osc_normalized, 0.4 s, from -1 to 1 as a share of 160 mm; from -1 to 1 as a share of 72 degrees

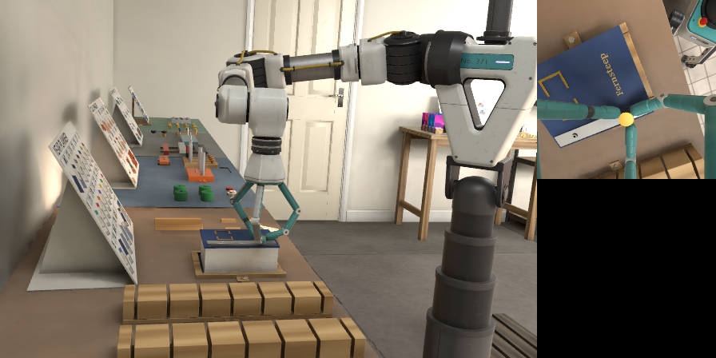R 469 -301 849, 0 0 -100, 14 99 0, 19, tips 0 -16 168, 15 4 167, -10 12 167. Base. Camera 1400 330 1222, -82 -54 -19, -56 82 6

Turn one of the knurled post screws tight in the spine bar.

[0.000, 0.000, 0.000, 0.000, 0.000, 0.000, 0.61, 0.000, -0.055, 0.001, 0.037, 0.043, 0.002, -0.055, 0.004, 0.001, 0.000, 0.000, 0.000]
